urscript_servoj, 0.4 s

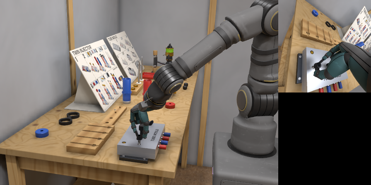R joints 69 -12 98 127 -34 43 95, 406 109 87, 0 1 -100, 76 -64 -1, 24, tips 13 13 105, 13 61 105, 5 38 52. Torso joints 465. Base. Camera 218 947 476, 21 -93 -29, -97 -23 2
servoj([1.2070, -0.2078, 1.7148, 2.2216, -0.5950, 0.7468, 1.6516])
rq_move(181)
set_thumb([0.013, 0.013, 0.105])
set_index([0.013, 0.061, 0.105])
set_middle([0.005, 0.038, 0.052])
set_torso([0.465])
set_base([0.000, 0.000, 0.0000])

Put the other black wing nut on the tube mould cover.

servoj([1.2562, -0.2249, 1.7497, 2.2338, -0.5712, 0.7061, 1.6412])
rq_move(229)
set_thumb([0.013, 0.024, 0.103])
set_index([0.014, 0.051, 0.103])
set_middle([0.005, 0.037, 0.053])
